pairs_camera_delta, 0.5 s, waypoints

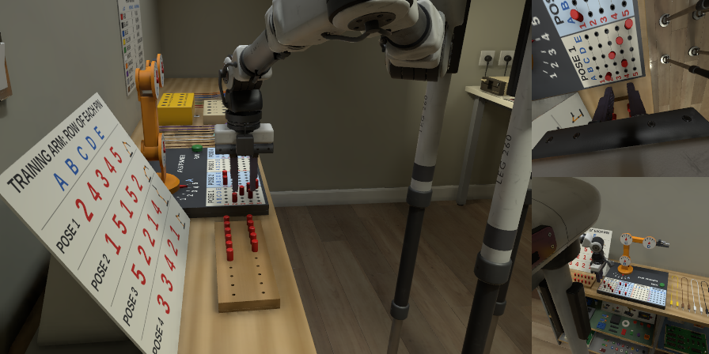R -44 15 916, -1 92 38, 99 -3 11, 24. Camera 430, 1 -93 -37

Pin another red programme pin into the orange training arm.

position x=-15 y=+76 z=-171 rotation rx=-0.4 ry=+0.0 rz=+0.1
